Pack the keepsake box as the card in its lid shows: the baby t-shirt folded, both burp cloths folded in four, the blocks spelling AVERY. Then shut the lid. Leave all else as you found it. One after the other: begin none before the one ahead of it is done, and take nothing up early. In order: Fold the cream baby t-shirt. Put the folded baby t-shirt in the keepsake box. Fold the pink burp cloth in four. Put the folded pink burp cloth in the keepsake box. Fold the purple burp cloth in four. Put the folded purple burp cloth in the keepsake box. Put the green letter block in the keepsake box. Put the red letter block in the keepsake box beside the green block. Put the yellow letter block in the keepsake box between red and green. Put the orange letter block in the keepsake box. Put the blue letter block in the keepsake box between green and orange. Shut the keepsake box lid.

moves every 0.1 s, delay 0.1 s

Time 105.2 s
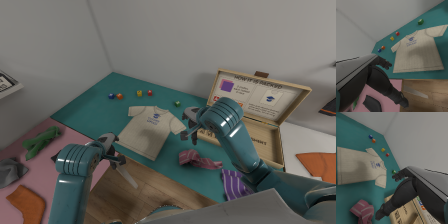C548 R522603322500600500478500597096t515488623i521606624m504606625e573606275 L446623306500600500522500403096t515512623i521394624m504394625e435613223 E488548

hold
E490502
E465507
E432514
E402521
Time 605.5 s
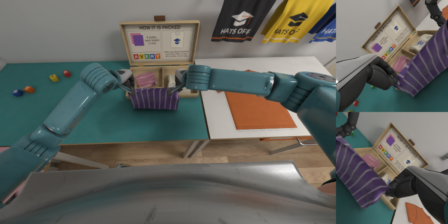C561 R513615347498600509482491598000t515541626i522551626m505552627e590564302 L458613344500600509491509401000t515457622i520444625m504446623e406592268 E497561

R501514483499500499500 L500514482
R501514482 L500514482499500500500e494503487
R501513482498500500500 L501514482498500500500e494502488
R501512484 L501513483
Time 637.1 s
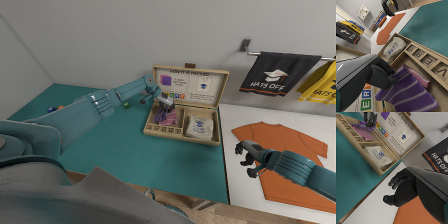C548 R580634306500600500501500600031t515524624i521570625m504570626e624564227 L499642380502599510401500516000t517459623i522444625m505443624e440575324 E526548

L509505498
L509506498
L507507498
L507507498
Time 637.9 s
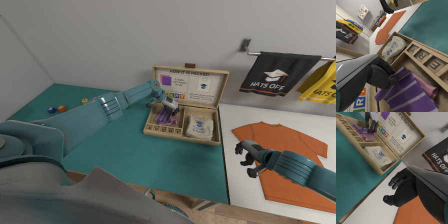C548 R580634306500600500501500600031t515524624i521570625m504570626e624564227 L505647379502599510401500516000t517459623i522444625m505443624e447577323 E526548

L507510499499500500500
L506510499
L505509499
L504509499
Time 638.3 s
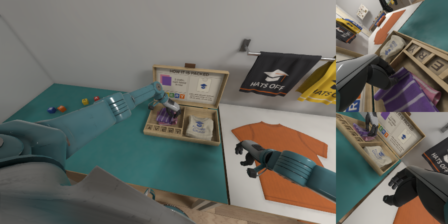C548 R580634306500600500501500600031t515524624i521570625m504570626e624564227 L508652378502600509401500517000t517459623i522444625m505443624e455576323 E526548

L503506500
L501502500
hold
hold
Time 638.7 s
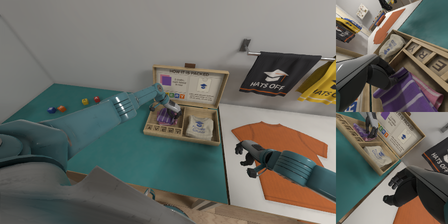C548 R580634306500600500501500600031t515524624i521570625m504570626e624564227 L509653378502600509401500517000t517459623i522444625m505443624e460576323 E526548

hold
hold
L500501500
L500503500501500499500t500489496i499510497m500504499
L500504499502500497500t499498499i499504499m500501500
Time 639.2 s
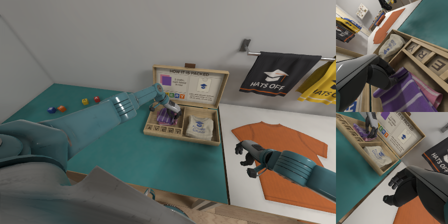C548 R580634306500600500501500600031t515524624i521570625m504570626e624564227 L509654378502600509401500517000t517459623i522444625m505443624e460576323 E526548

L499504499503500496500t499508501i499496500m500495501
L499503500502501496500m500497501
L503502499502501496500t499511501i500492500m500493500
L508501498502500497500t499506501i500496500m500497500
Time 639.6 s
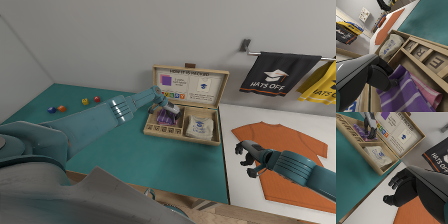C548 R580634306500600500501500600031t515524624i521570625m504570626e624564227 L509655378507599512402505518010t516465624i521441625m504440625e457578322 E526548

L510501497502500497500t499502501
L511499498t500500501
L507495499501500498500t500499500
L503492500500499499500
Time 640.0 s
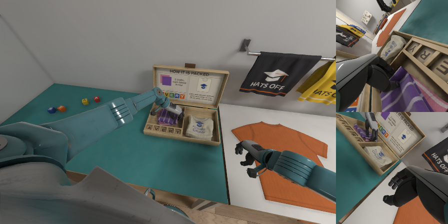C548 R580634306500600500501500600031t515524624i521570625m504570626e624564227 L513655377511598515402508518017t515469625i521437625m504437625e456580321 E526548

L500491499
L501491499499499500500
L501491499499498500500
L501492500
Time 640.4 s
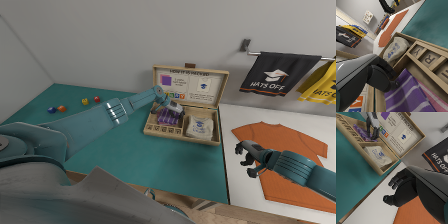C548 R580634306500600500501500600031t515524624i521570625m504570626e624564227 L514651377511598514402509516017t515469624i521437625m504437625e452581321 E526548

L500495500
hold
hold
hold
L493493498499494501500t500505500i500496500m500496500e479498501
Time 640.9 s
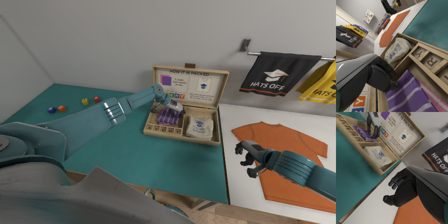C548 R580634306500600500501500600031t515524624i521570625m504570626e624564227 L514649377511598514402509515017t515469624i521437625m504437625e450581321 E526548

L486485495498489502500e461497501
L482482493497487503500t500504500
L483483493497487503500
L484484493497487502500
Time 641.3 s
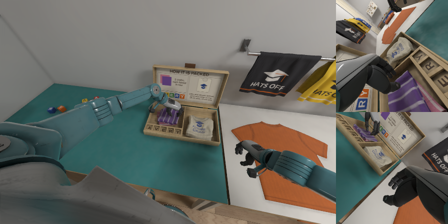C548 R580634306500600500501500600031t515524624i521570625m504570626e624564227 L509644375506599513400506502025t515473624i521434625m504434625e437579321 E526548

L482486492497487502500t500503500i500497500m500497500
L479488491497486501500t500506500i500494500m500494500
L477491490497485500500
L476494489497485499500
